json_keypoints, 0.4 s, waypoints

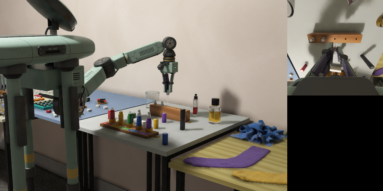R 802 -146 163, 1 0 -100, -9 -100 0, 11. Base. Camera -848 -1199 512, 79 58 -19, 60 -80 0
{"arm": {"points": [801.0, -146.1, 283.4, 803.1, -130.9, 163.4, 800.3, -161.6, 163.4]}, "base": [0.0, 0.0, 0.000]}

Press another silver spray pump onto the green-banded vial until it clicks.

{"arm": {"points": [713.6, -137.4, 306.6, 714.6, -127.6, 186.6, 712.8, -147.5, 186.6]}, "base": [-0.2, 0.1, 0.000]}
